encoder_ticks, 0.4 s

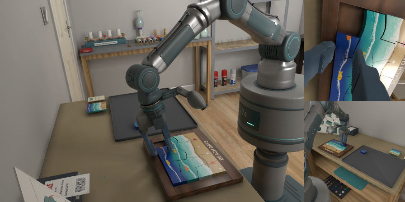R joints -18 55 68 6 70 -67, 633 219 48, -24 2 -97, -96 14 24, 36. Torso joints 90. Base. Camera 856 878 515, -25 -88 -40, -95 30 -8
1844,2668,2819,2112,2846,1290,36,90,0,0,2048

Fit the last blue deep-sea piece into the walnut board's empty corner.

1870,2629,2868,2162,2804,1507,48,90,0,0,2048
